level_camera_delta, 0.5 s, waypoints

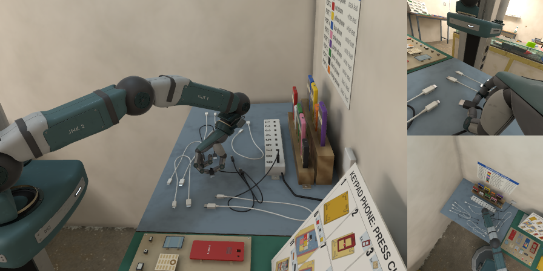R -39 575 841, 3 88 -47, -100 0 -6, 3, tips 18 33 107, 19 58 109, 7 44 64. Base. Camera 606, -5 46 89, 99 11 0

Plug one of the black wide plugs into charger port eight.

R498495498500500500497t500503498i501494497m500501500 B500500500
